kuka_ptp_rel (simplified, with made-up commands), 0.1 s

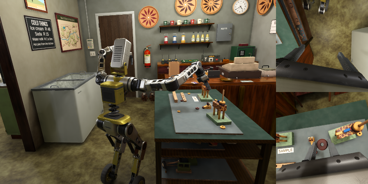R joints 61 111 -44 88 -100 86 41, 282 -693 232, 25 -43 -87, -87 -50 0, 35. L joints 148 23 -129 68 140 -104 32, 448 191 368, 0 0 -100, 0 100 0, 110. Torso joints 348. Base. Camera -1117 -907 635, 81 50 -30, 52 -86 -5

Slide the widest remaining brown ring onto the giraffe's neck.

R: PTP_REL {A1 0.58, A2 1.17, A3 0.30, A4 -2.93, A5 0.84, A6 0.30, A7 -4.37}
R: GRIP(29.3)
